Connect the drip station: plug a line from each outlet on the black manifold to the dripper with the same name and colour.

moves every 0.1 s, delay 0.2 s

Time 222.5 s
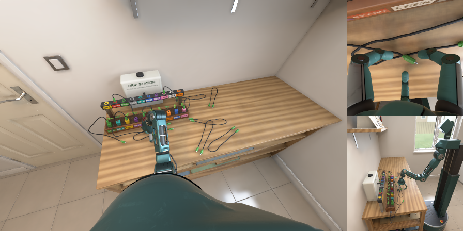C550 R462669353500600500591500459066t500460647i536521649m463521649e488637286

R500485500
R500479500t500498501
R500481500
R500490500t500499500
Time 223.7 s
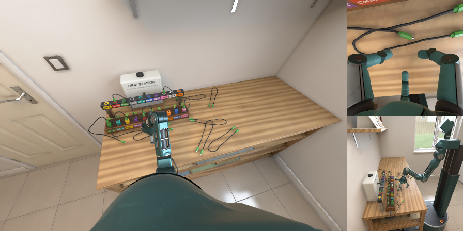C550 R464665350499600505592503462059t500462645i532519644m468519645e489639284

R497501509i494497499m508495499
Rt500502499i495497499m505497499
R500499499500500500500t500503500i496498500m504498500
Rt500505500m502499500
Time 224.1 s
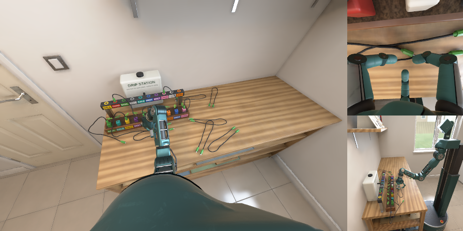C551 R462667358500600499594500466035t500473637i522513637m478512637e488634291

Rt500503499i499499499m502499499
Rt500506497i493496495m508496495
Rt500503500i499500500m501500500
Rt500503499i495497498m505497498
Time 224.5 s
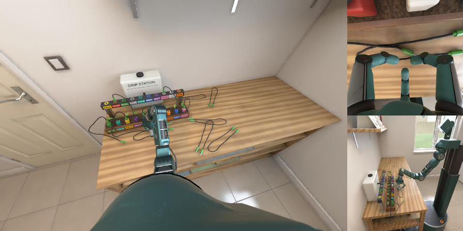C550 R462666358500600499594500466027t500477636i518511637m482510637e488634292

Rt500500501i503502502m497502502
Rt500500501
R500500500i503502502
hold
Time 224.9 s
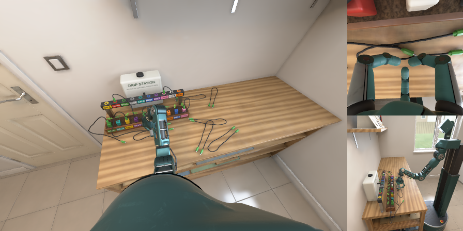C550 R462666358500600500594500466019t500480635i515508635m486508635e488634292

hold
R496509505500499500500
R492518511500498500500
R492519511500498500500
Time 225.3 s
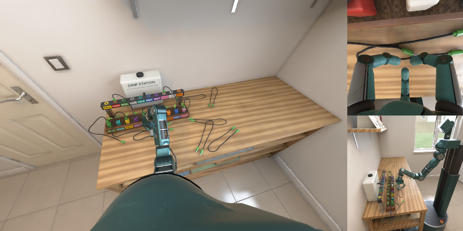C550 R462667358500600500594500466024t500480636i518510636m483510636e488634292

R495515507
R498511503
R500508500
R501507499t500499501
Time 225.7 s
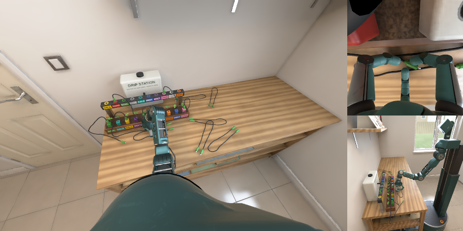C551 R459674362500600499595500468023t500480636i518510636m483510636e487632294

R501506500t500498502
hold
hold
R503504501t500497503
R504504502t500497504
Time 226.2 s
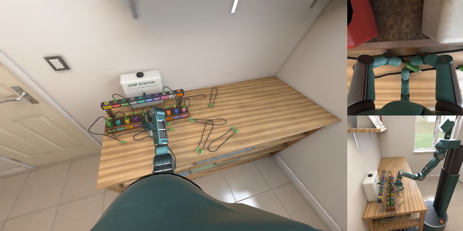C550 R459675363499600500595501468023t500481634i518510636m483510636e487633294

Rt500497504
R503505502t500500503i498499500m502499500
Rt500503502i496498500m504498500
Ri496497500
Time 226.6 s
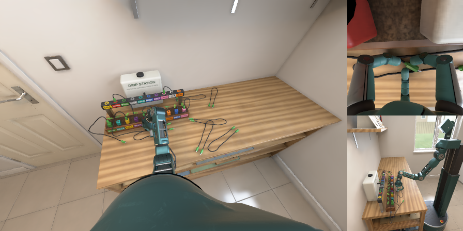C550 R459675363499600500595501468023t500481635i518510636m483510636e487633295

Rt500498501i495497500m504498500
Ri500500499m504498500
Rm504498500
Rt500501501i496498498m503498498
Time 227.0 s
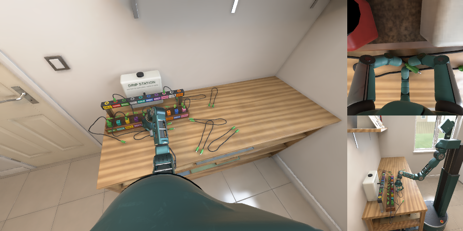C550 R459675363499600500595501468017t500482635i514508637m486508636e487632295

Rt500507498i489494493m509495493
Rt500511495i483490488m514492488
Rt500511494i483490487m515491487
Rt500510494
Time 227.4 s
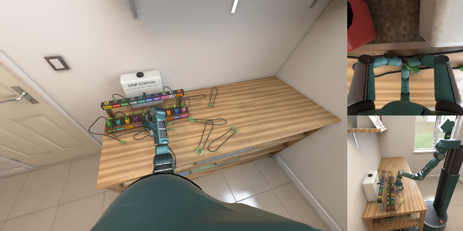C550 R459675363499600500595501468014t500483634i513508636m488507636e487632294

R503500497t500505498i483490488m516491488
R504495494
R505490492t500504499i482490487m517490487
R505484491t500501500i486492491m514492491
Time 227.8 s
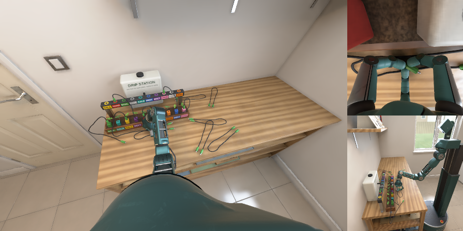C550 R460675362500600499595500468008t500491631i512507636m488507635e487633294

R506480488
R506479487t500502500
R504487491
Rt500502499
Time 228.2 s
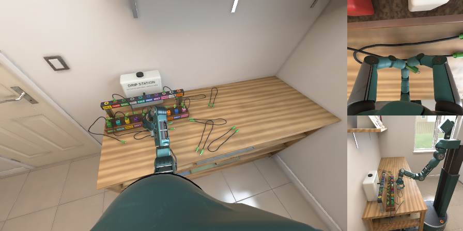C550 R462668358500600500595500468008t500491632i512507637m488507637e488634292

R500500500t500503499i485491490
Rm515492490
Rt500503498
Ri484491489m515491489
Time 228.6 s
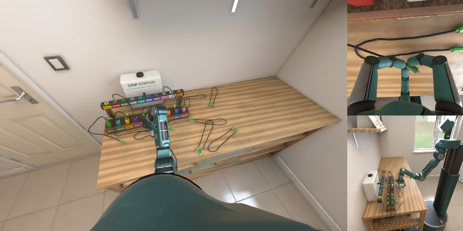C550 R463666356500600499595500468007t500492633i512507637m488507637e488634291

R498492497505499501500
R494479490513498502500
R490470484519498504500
R488466482522499507500t500504497i483490488m516491488
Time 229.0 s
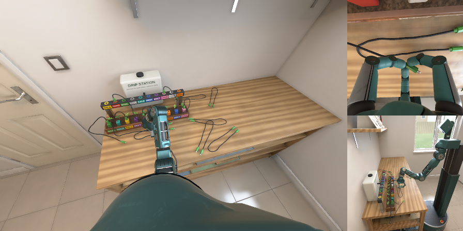C551 R462663355499600505595502469007t500492633i512507638m488507638e488635290

R486466484522500509500t500505496i482489486m518490486
R484468487521500511500t500506495i480489484m519489484
R481470491519499513500t500507495i479488483m520488483
R478471494517499514500
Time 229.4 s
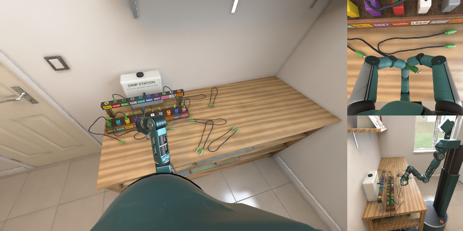C550 R457649350489593536594522473007t500492633i512507638m488507638e489641277

R475472497515499514500
R472475500513499514500
R470479503511499515500
R468481506509499515500t500504497i483490488m516491488
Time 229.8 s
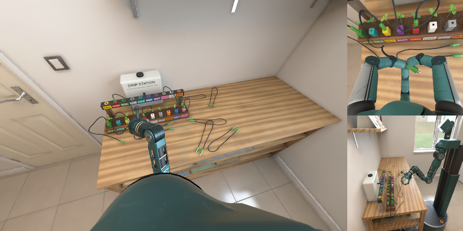C550 R446636348471577556587545483007t500492633i512507638m488507638e490645267

R467483508508499515500t500505497i482490487m517490487
R467485510507499516500t500506496i481489485m519489485
R467486510506500516500t500507494i479488482m521488483
R467485510505501516500t500508494
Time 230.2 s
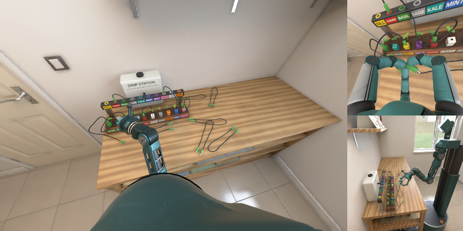C550 R432627351455561565575565491007t500492634i512507638m488507638e489645264

R466485511504501516500
R467486512503501516500
R467486514503502516500
R468487516502504515500
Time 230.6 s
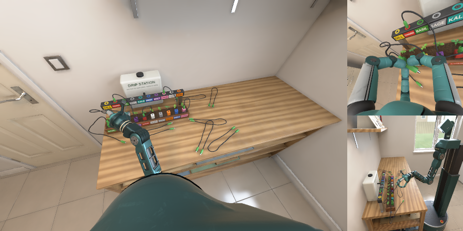C550 R417621356443545569558581495007t500493634i512507638m488507638e486645265

R469488519500505515500t500506495i480488484m519489484
R470490522499506514500t500508494i479488482m521488482
R473492526499507512500t500504496i483490487m517490487
R476494529498508511500t500505496i482490487
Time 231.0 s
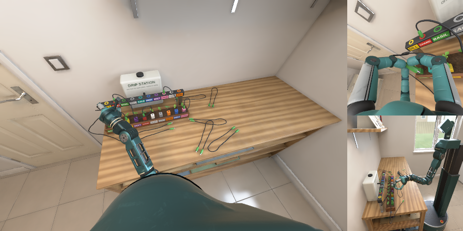C550 R404615363439531573539592493007t500492634i512507638m488507638e480643270

R479497532497510510500
R481499534496510509500t500506495i481489485m519489485
R483501535495511506500t500507494i479488483m520488483
R484504535494511504500t500508494i478488482m521488482
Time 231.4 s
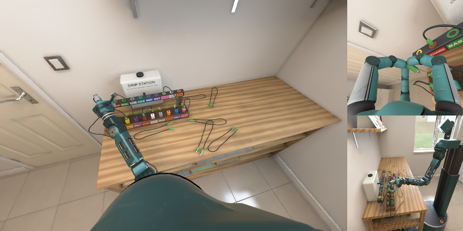C550 R394613376444525579522596485007t500492634i512507638m488507638e470637278

R485507534494511502500
R485508533493510501500
R486509528493508499500
R490509521494506498500
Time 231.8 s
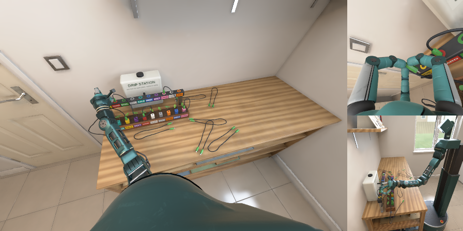C550 R387615391456529585514596475007t500493634i512507638m488507638e459628288

R495507513496503498500
R498503506t500506495i480489484m519489484
Rt500504497i483490488m517490488
hold
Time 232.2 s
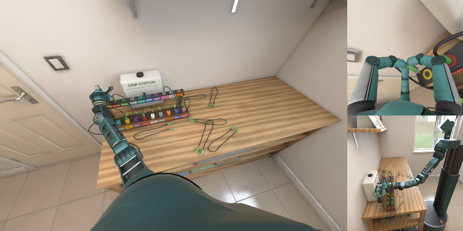C550 R384619399463536585514593467007t500493634i512507638m488507638e452618295

Ri483490487
R499504501
R497512502500501500500m517490487
R497515502
R498514501500500501500
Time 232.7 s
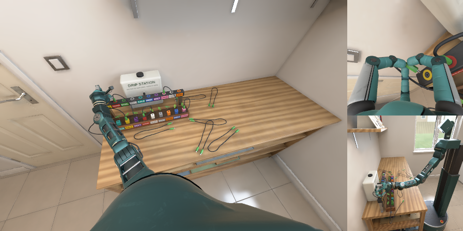C550 R384619400463536585514593466007t500492634i512507639m488507639e451617295

R499511500
R500513500t500506495i481489485m518489485
R502512502t500507494i480488483m520489483
R502508502t500508494i478487482m521488482
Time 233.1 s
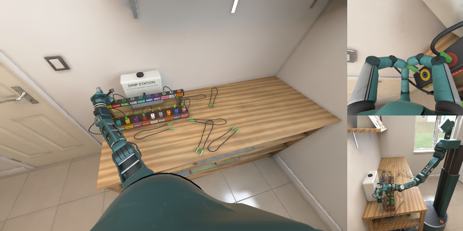C550 R382624400463536586513593467007t500492634i512507639m488507639e450615297

R504506499t500508493
R505507496
R505507494
R505507492t500509493
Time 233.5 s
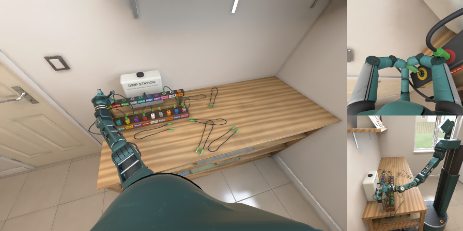C550 R383626400463536586512593467007t500492635i512507639m488507639e450615296

R506509490i478487481
R506511487
R505514487m522487480
R504518490
